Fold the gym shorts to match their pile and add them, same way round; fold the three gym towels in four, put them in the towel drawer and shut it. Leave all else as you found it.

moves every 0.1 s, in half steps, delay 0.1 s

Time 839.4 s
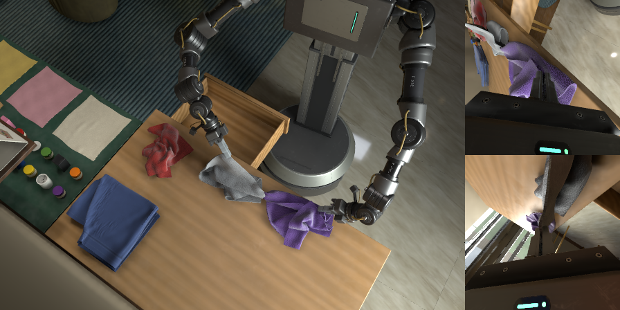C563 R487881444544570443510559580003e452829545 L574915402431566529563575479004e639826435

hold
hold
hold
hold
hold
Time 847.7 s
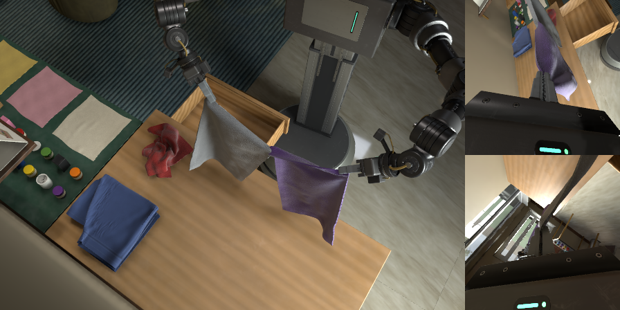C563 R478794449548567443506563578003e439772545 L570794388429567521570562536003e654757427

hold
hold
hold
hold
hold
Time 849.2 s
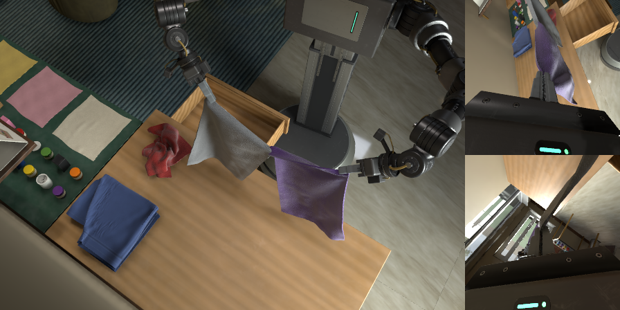C563 R478794449548567443506563578003e439772545 L570794388429567521570562536003e654757427

hold
hold
hold
hold
hold
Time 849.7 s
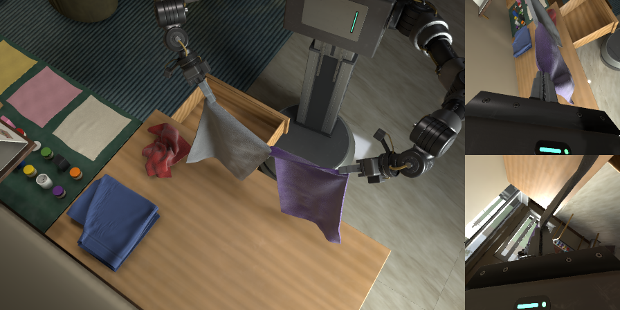C563 R478794449548567443506563578003e439772545 L570794388429567521570562536003e654757427

hold
hold
hold
hold
hold
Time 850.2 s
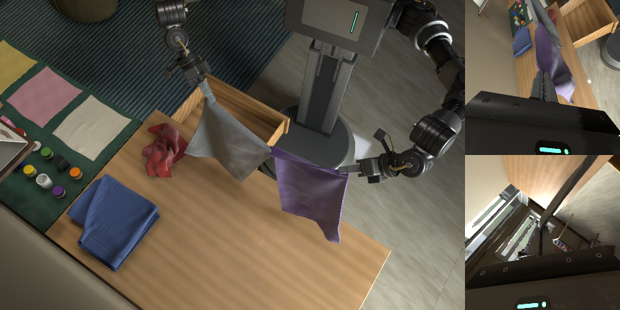C563 R478794449548567443506563578003e439772545 L570794388429567521570562536003e654757427

hold
hold
hold
hold
hold
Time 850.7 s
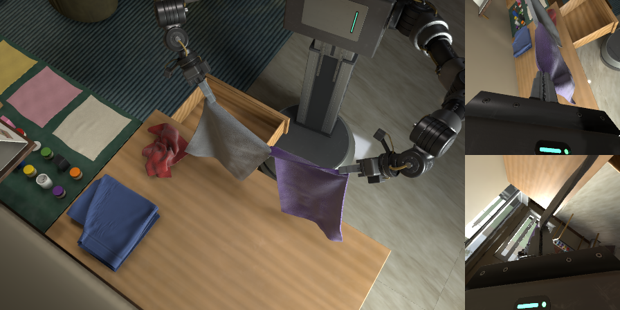C563 R478794449548567443506563578003e439772545 L570794388429567521570562536003e654757427

hold
hold
hold
hold
hold
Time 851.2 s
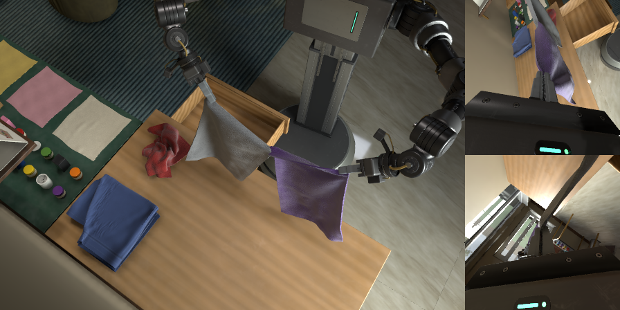C563 R478794449548567443506563578003e439772545 L570794388429567521570562536003e654757427

hold
hold
hold
hold
hold
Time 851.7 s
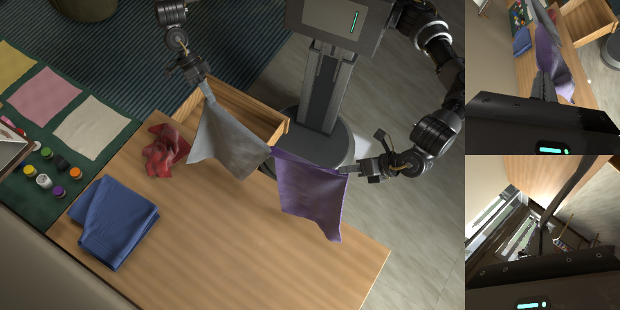C563 R478794449548567443506563578003e439772545 L570794388429567521570562536003e654757427

hold
B503500507
B508500521
R503500497 L504500498 B515501540
L508504492501498502500 B521501554
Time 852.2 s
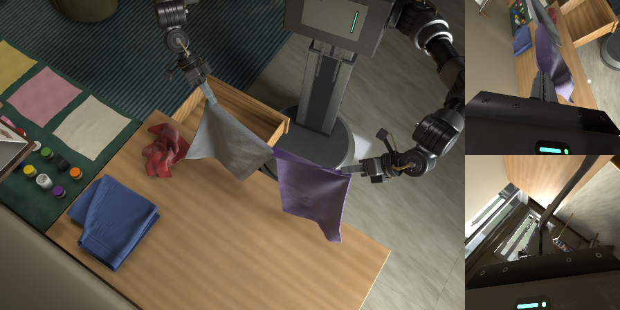C563 R481794444550566444503563578003e439772533 L575794386428567518568562538003e661757428

R508502488501498502500 B524501561
R508502491 B524501561
B521501555
B516501542
L496492511 B509500523
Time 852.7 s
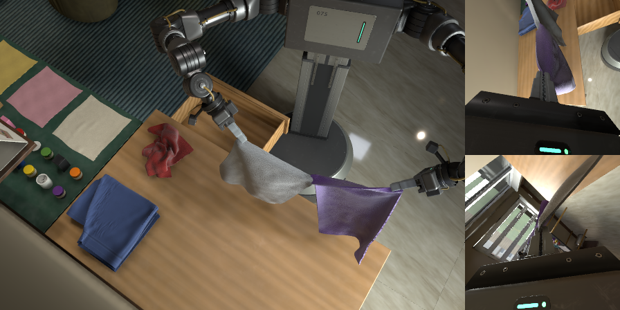C563 R508795407561567458485562577003e444772491 L613795373425566502557563553003e684757434

R494496511 B506500507
R491496509 L493496505 B514500499
B528500499
R496506488502500500500 B541500499
B550500500
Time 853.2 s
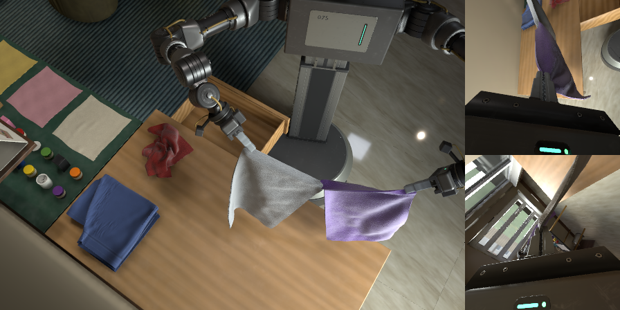C563 R506793399562566457484563576003e442772479 L612793365425567500557563553003e683757424

R502508484 L502510484 B552500500
B548500500
B540500500
B526500500
B511500499
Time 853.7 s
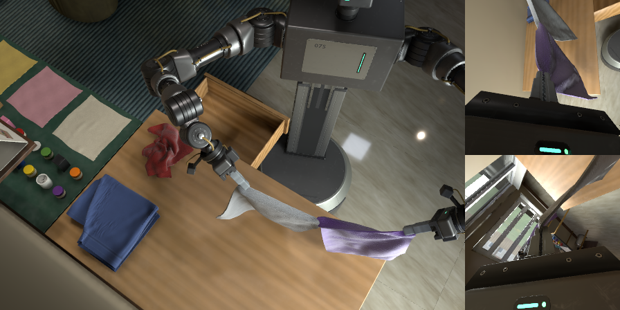C563 R502795373562567459484562577003e438772456 L607795340425567501557562554003e679757401

B503500491
B503500476
R499496508 L499494506 B506500459
R489504496 L489502494 B509500445
L483506489502502498500 B512500436
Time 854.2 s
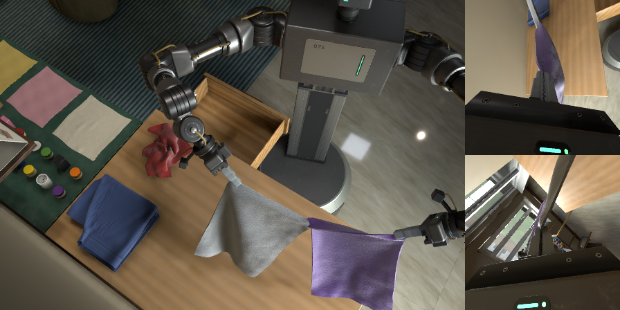C563 R491793381557567453490563577003e432772469 L594794338425566506560563548003e665757389

B513500430
R497500505 B512500430
B511500434
R506494508498502501500 B509500444
B507500457
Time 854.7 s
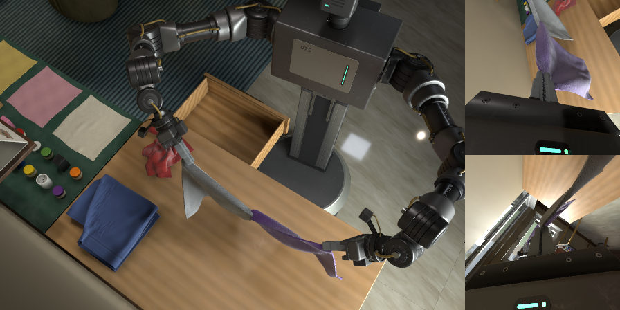C563 R457794401545567440510563577003e424772501 L546794334430567525571562532003e630757367

L505502497 B505500472
R503500494
R507498496 L510500497
R509496499
R506496501500500500500
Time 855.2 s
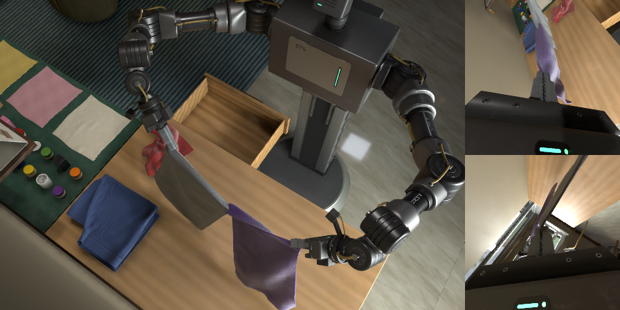C563 R450794407540567437515563576003e423772508 L534795335432567530573562527003e623757364

hold
hold
hold
hold
hold
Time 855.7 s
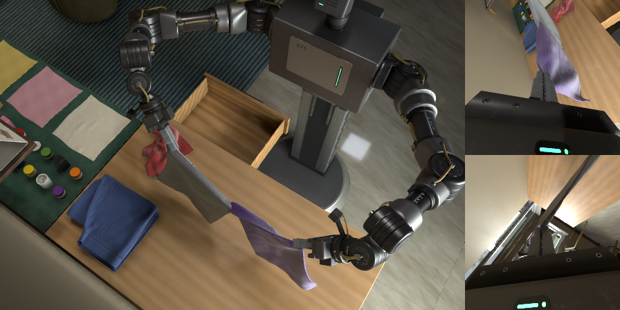C563 R450795407541567437515563576003e423772507 L534795335432567530573562527003e623757364

hold
hold
hold
hold
hold
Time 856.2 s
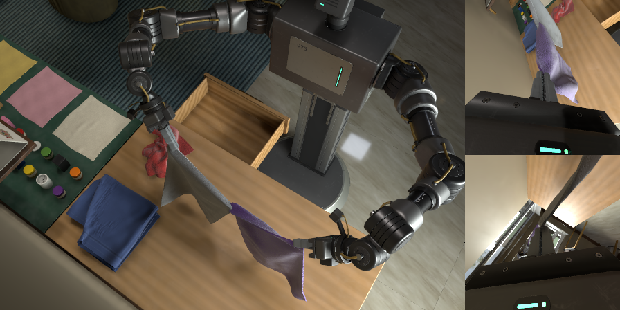C563 R450794407541567437515563576003e423772507 L534794335432567530573562527003e623757364

R497498495500498500500
R490498487 L503498498500498500500
R480498479500496500500 L503498493498494501500
R474498473498494501500e509480476 L504498491498492501500
R471498468498492501500e511472472 L503498489498492501500
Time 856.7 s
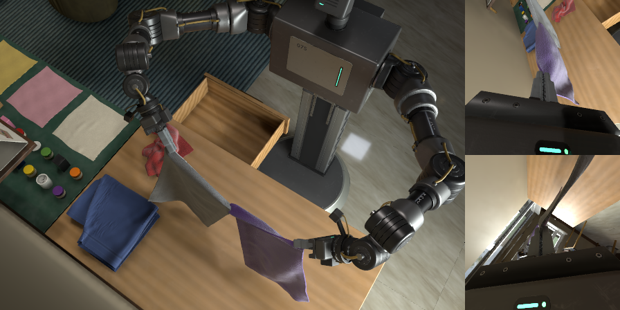C563 R447794404542567439513563577003e424770503 L535794335431567528572563529003e625758363

R469496465498492501500e517466462 L501498486498492501500
R468498463498492501500 L499498482498490501500
R467500461498492501500 L496500482498490501500
R467500461 L494500478
R469500460500496500500e534460444 L492500475498496501500
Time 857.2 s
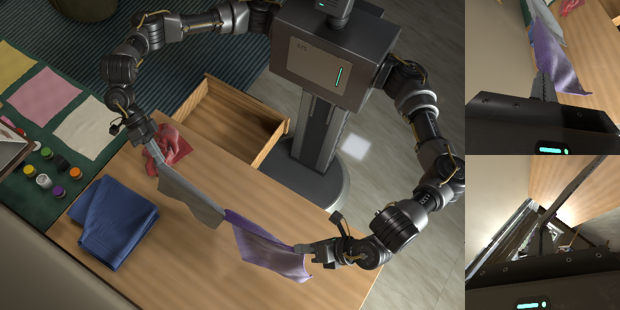C563 R439794394547566441506564577003e430762490 L534794330428566521569564534003e625759363

R468504459499498503500e537464442 L486502469
R467504461 L480504463
R471506464 L477506458
R472506466498502501500 L474506457497498499500
R478504471 L477504462
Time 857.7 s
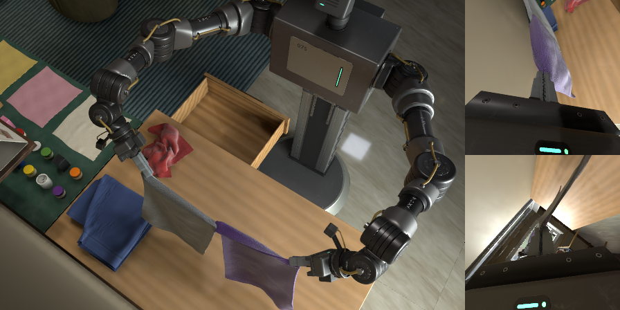C563 R430795383547566441505564576003e441755474 L529795320428566520568564534003e608755366

R484502482 L484502474
R493500492 L494498487498500501500
hold
hold
hold
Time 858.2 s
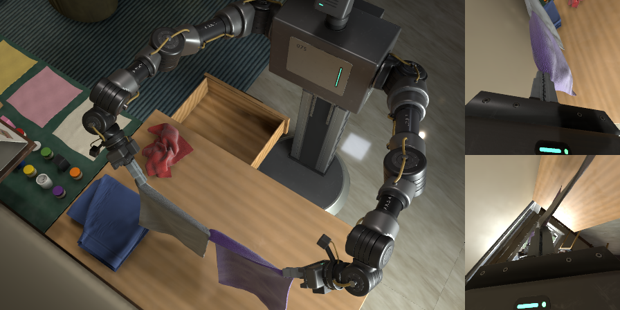C563 R428796381547566441505565576003e444755469 L526796316427566519568565534003e600755367

hold
hold
hold
hold
hold
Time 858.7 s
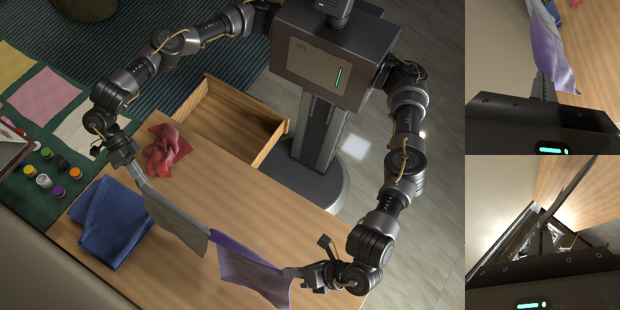C563 R428796381547566441505565576003e444756469 L526796316427566519568565534003e600755367

hold
hold
hold
hold
hold
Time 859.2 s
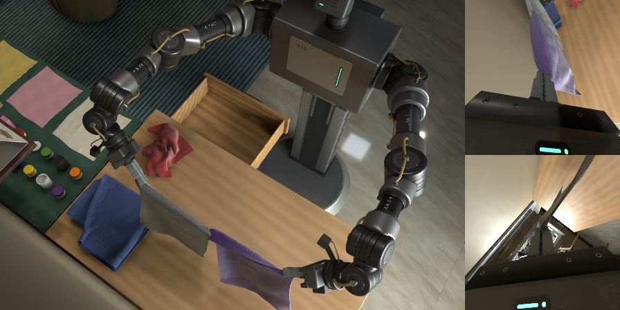C563 R428796381547566441505565576003e444756469 L526796316427566519568565534003e601755367

hold
hold
hold
hold
hold
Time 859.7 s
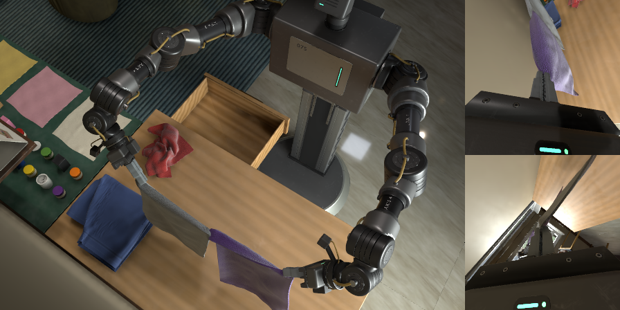C563 R428796381547566441505565576003e444756469 L526796316427566519568565534003e601755367

hold
hold
hold
hold
hold
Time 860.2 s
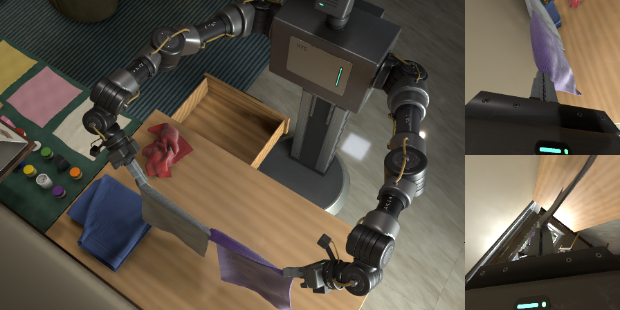C563 R428796381547566441505565576003e444756469 L526796316427566519568565534003e601755367

hold
hold
hold
hold
hold
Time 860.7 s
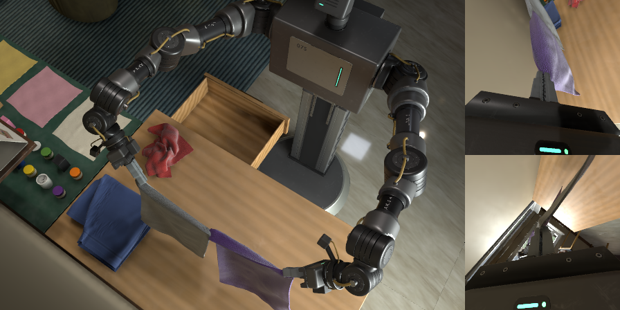C563 R428796381547566441505565576003e444756469 L526796316427566519568565534003e601755367

hold
hold
hold
hold
hold
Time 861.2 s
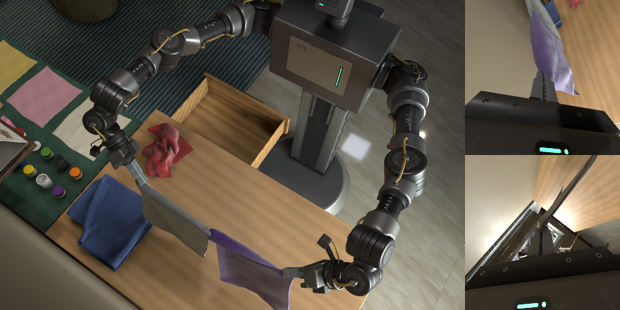C563 R428796381547566441505565576003e444756469 L526796316427566519568565534003e601755367

hold
hold
hold
hold
hold
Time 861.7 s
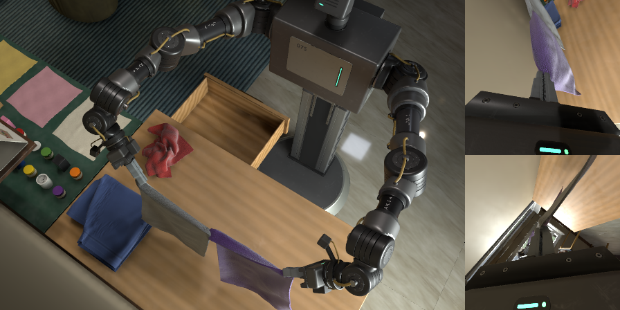C563 R428796381547566441505565576003e444756469 L526796316427566519568565534003e601755367

hold
hold
hold
hold
hold
hold
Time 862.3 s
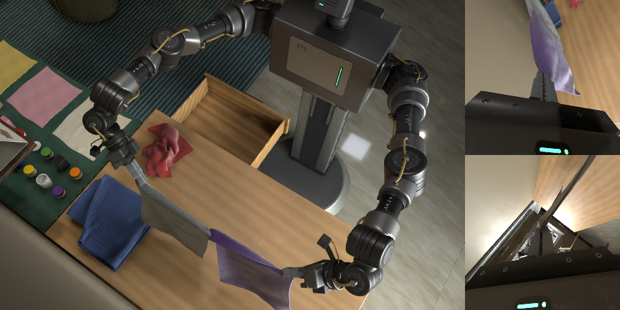C563 R428796381547566441505565576003e444756469 L526796316427566519568565534003e601755367

hold
hold
hold
hold
hold
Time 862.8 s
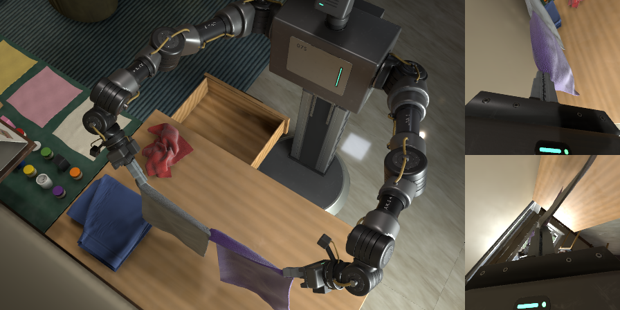C563 R428796381547566441505565576003e444756469 L526796316427566519568565534003e601755367

hold
R502500499 L503500498
R502500496 L508502493
R506502491498498501500 L512504488
R508504490 L516506483
R509508488499498498500 L517506482499502503500
R509508488 L519506481
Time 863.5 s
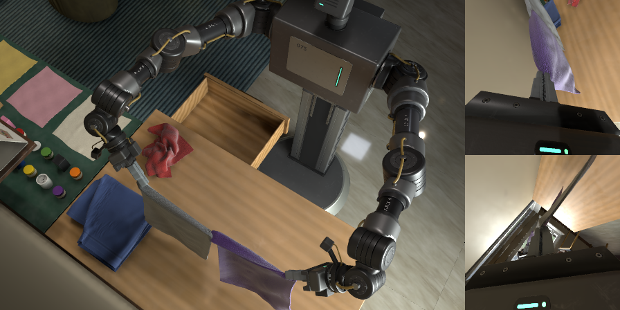C563 R430797379548565441504565576003e445757467 L529797313427565520568565534003e600757367

R511508487 L521508480501502502500
R511506487498498501500 L519506481500502500500
R509506488 L517506482500502500500
R507506489500498500500 L516506483
R505504492 L515506486
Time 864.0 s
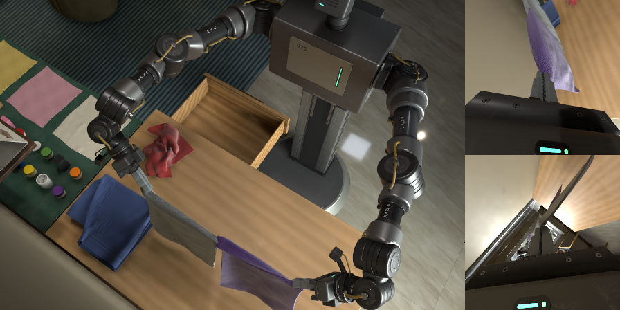C563 R433799375549565441503566575003e448758464 L533799309427565522568565533003e599761366

R504502495 L513502490
hold
L503498498
hold
hold
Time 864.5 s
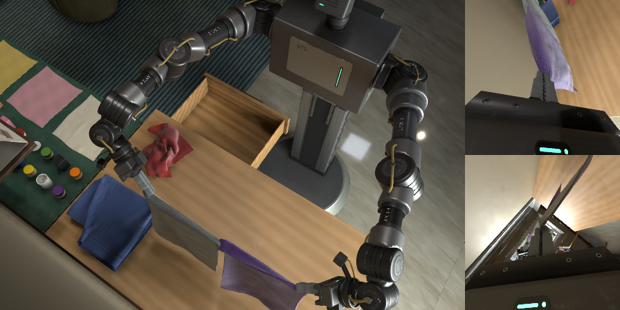C563 R434799374549565442503566575003e448759463 L535799307427565522568566533003e598762366

hold
hold
hold
hold
hold
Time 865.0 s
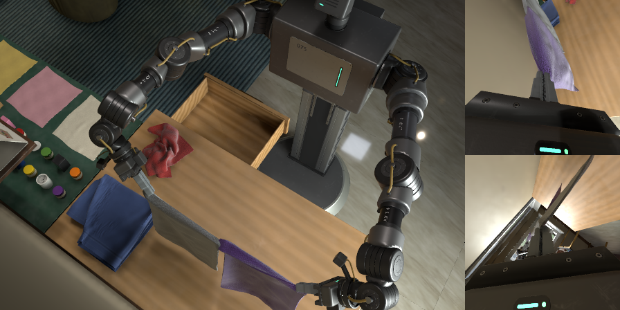C563 R434800374549565442503565576003e448759463 L535799307427565522568566533003e598762366

hold
hold
hold
hold
hold
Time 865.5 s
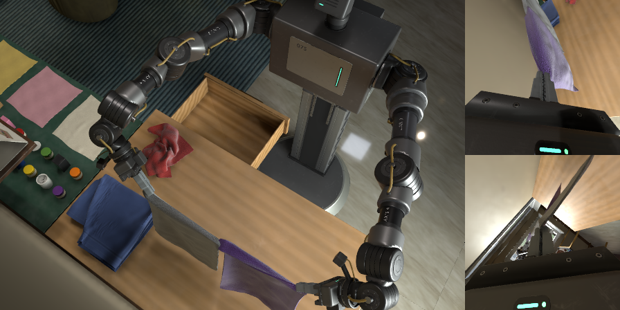C563 R434800374549565442503566575003e448759463 L535799307427565522568566533003e598762366

hold
hold
hold
hold
hold
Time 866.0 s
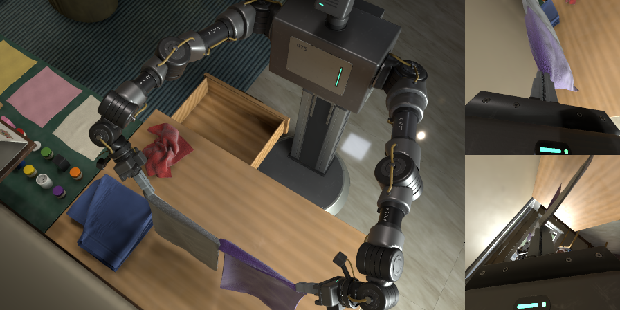C563 R434800374549565442503566575003e448759463 L535799307427565522568566533003e598762366

hold
hold
hold
hold
hold
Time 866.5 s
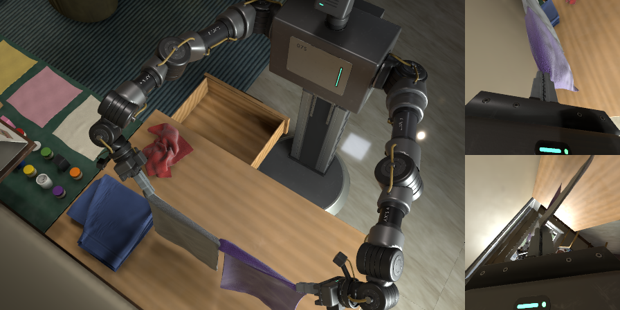C563 R434800374549565442503566575003e448759463 L535799307427565522568566533003e598762366

hold
R496510500 L501510497498500501500
R495520499498500501500 L501520495
R495534499497500502500 L501534495497500502500e498520497
R493544500e489526505 L501544495
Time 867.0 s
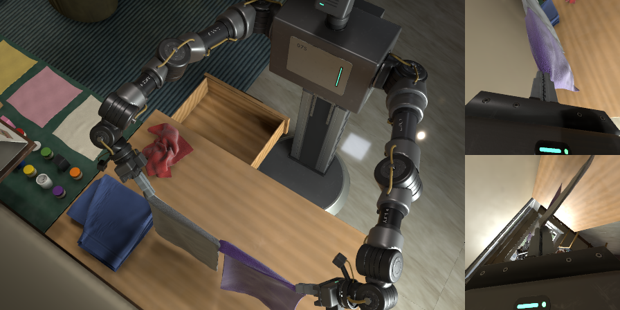C563 R434803373549564441503566575003e448761463 L535803307426564522567567532003e598764366

R495552503498502504500e485532507 L501552497496500500500
R499556505498502504500e479536515 L505556501496500500500
R506556517 L512554512
R512554528498500501500 L519554524498498501500
R516548535 L521550531
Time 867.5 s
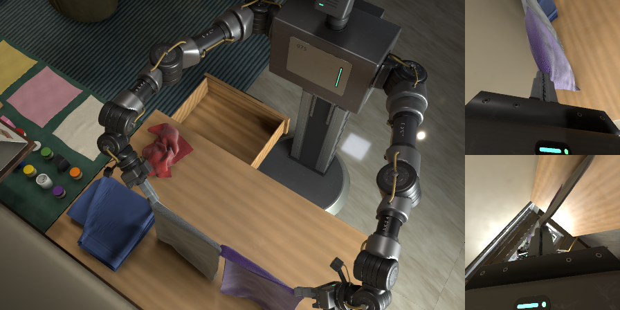C563 R435819376548564440502568573003e440772470 L536819310425563520566568531003e603770364

R517544536498498501500 L524546535500502500500e572526484
R518542538 L526542536
R520540537 L528542534498504501500
R521540539498498501500 L529540536
R522538540497498499500 L529538536498502501500
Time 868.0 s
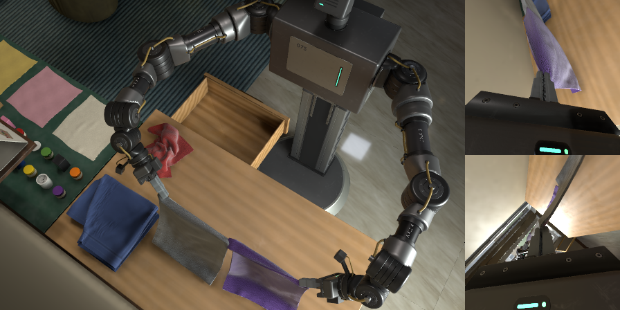C563 R440829384549563440501568573003e431785484 L541829318425563521566569530003e623779361

R523538545497498499500 L528536539498502501500
R523538545 L529536541
R523538545498498501500 L529536541498502501500
R524536544498496501500 L529536541
R525536545 L530536542498502501500
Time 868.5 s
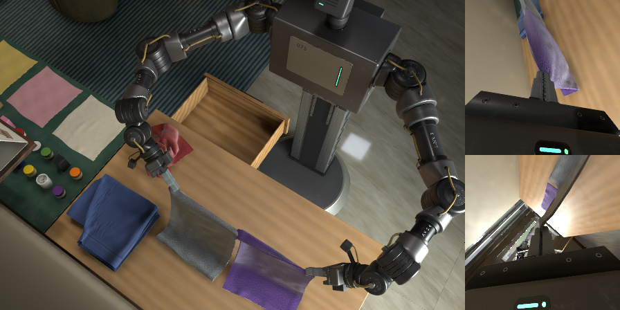C563 R448840396550562440499570572003e426796498 L549840329425562522566570528003e640790362

R525538545499498498500 L532536541498504501500
R526538547497498499500 L530536542
R525538545 L530536542498502501500
R523538545498498501500 L530536542499502503500
R524538544 L529536541498502504500
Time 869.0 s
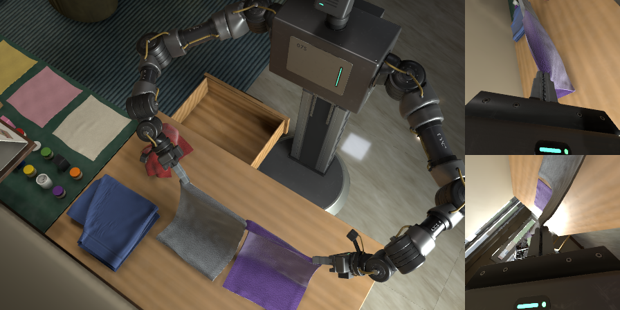C563 R454849405551561440499571571003e425804510 L555849339425561524566570527003e653798367

R525538541498498501500 L528538539497502502500
R523540542497496502500 L529538536497502502500
R522540540495496503500 L527538537495504503500
R520540541495498503500 L526540538495504503500
R523540542494498501500 L527540537495502503500
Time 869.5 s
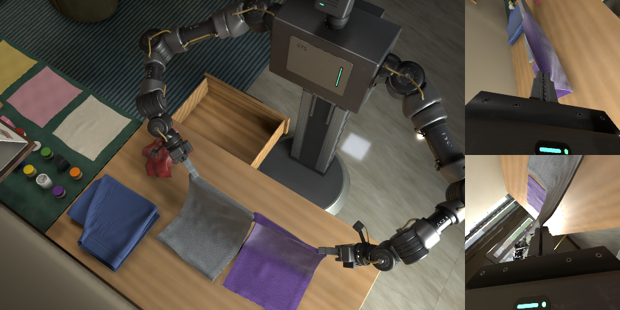C563 R461859415552560439496573569003e425810520 L562859349424560524564573523003e663803372

R523540542495498503500 L529538536495502503500
R525540541495498503500 L528538539495502503500
R522538540495498503500 L527540537493504504500
R521540539495496503500 L527540537493504504500
R522540540495496503500 L527540537495502503500
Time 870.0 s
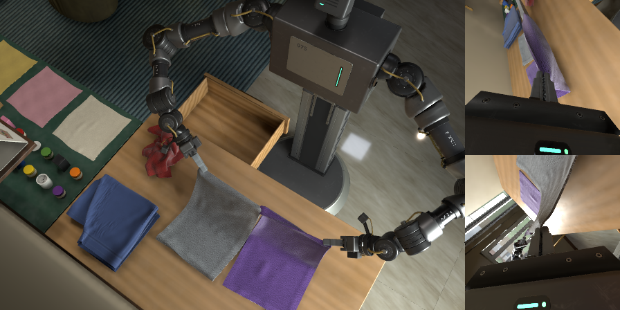C563 R468871426553558438493576565003e427815529 L569871360422558524562576519003e671807378

R522542540495498503500 L526540536495502503500
R522542540495498503500 L525540537495502503500
R522542540495498503500 L526542536495502503500
R522540540493498504500 L526542536493504504500
R521542539493496504500 L526542536493504504500
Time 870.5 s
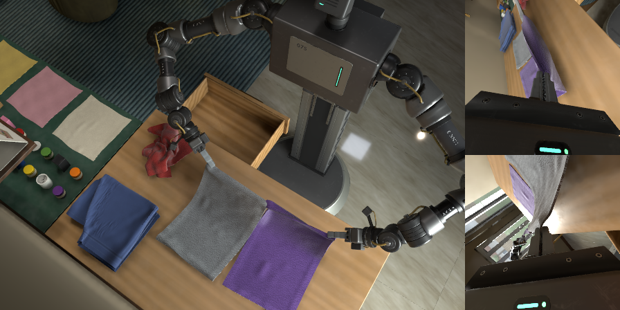C563 R473881435553556436490578561003e429819538 L575881368421556524560578515003e677810383

R520542537492494502500e506508522 L526540536493504504500
R523544538492494502500e508510521 L526542536493506504500
R521544539493496504500 L525544534492506507500
R520544537493494504500 L525544534492506507500
R520544537491494505500 L525544534491506505500
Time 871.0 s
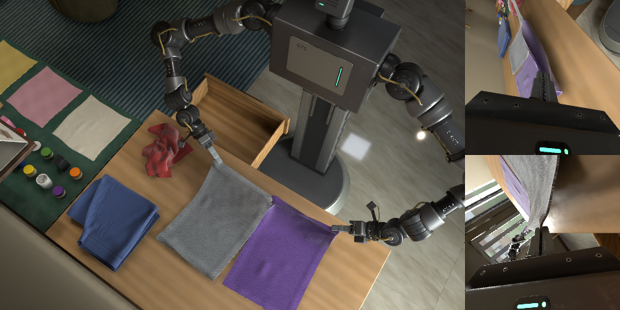C563 R479892444554554436485582556003e432823543 L581892377419553524556582508003e681814387

R520546537491494505500 L524544535491506505500
R520546537491494505500 L524544535491506505500
R521544539491494505500 L525544534493506504500
R524544539493494504500 L525544534493506504500
R523544538491494505500 L525542537491506505500
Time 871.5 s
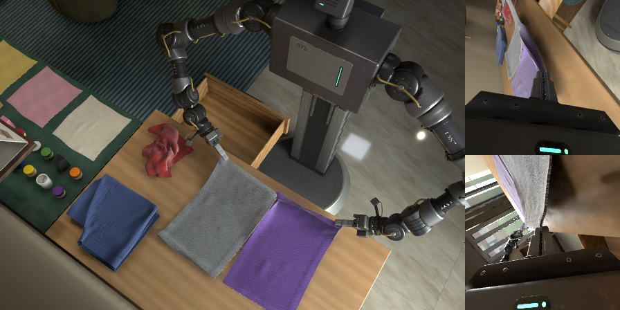C563 R485903453556551435480585549003e436828547 L587903386418551526553585501003e682819391

R520542537490494506500 L525542537490506506500
R520538537491496505500 L523538533490504506500
R518534533493498504500 L519534528491504505500
R514526527493498504500 L516526523493502504500e500510507
R510518520495498503500 L512518516495502503500
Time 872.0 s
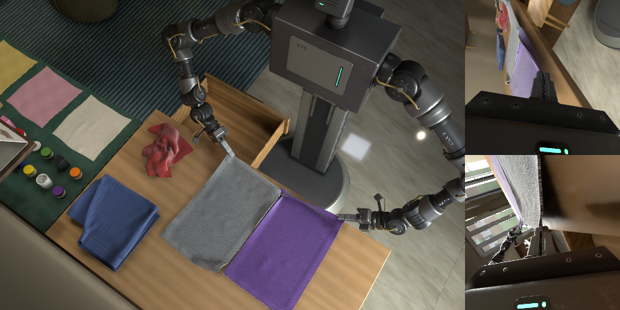C563 R491913461556548433475587542003e440833551 L592913394416549526548587493003e682824394

R505510511498498504500 L507508508
L504504502
hold
R498500501
hold
R500502504 L504500502
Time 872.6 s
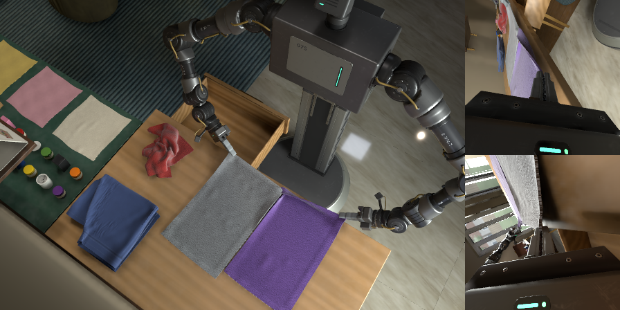C563 R491914462556548433473587541003e440833551 L593914395416548526548587492003e682824394

R502504508498500501500 L506502506498500501500
R507508515 L508506509497500502500
R509510518497500502500 L510508513
R510510520 L513508518496500500500
R511510522498500504500 L514510519494500501500
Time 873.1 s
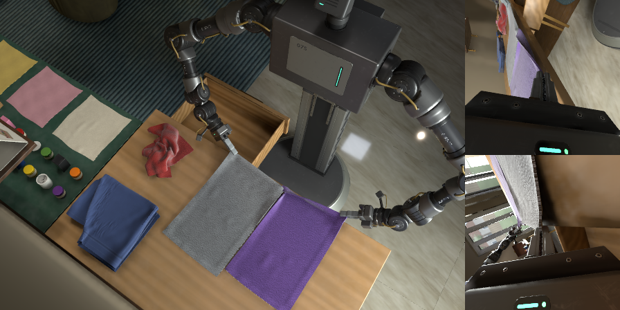C563 R493916465556548432473588539003e442834553 L595916398416548525547588490003e683825396

R512510523498500504500 L515510521
R512510523497500502500 L515510521497500502500
R512510523 L516508518
R510508520497500502500 L513508518498500501500
R508506516 L510506513
